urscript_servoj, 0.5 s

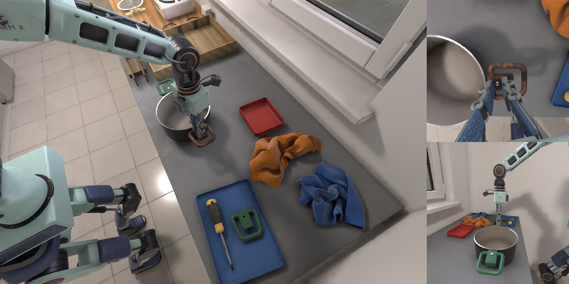R joints 1 34 0 93 0 53 165, 557 -11 116, 0 0 -100, 23 -97 0, 17. Torso joints 329. Base. Camera 436 -413 680, 20 49 -85, 87 -49 -7
servoj([0.0130, 0.5972, -0.0078, 1.6301, 0.0004, 0.9187, 2.8860])
rq_move(223)
set_torso([0.329])
set_base([0.000, 0.000, 0.0000])

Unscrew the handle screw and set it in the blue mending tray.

servoj([0.0122, 0.5972, -0.0083, 1.6300, -0.0002, 0.9189, 2.8870])
rq_move(254)
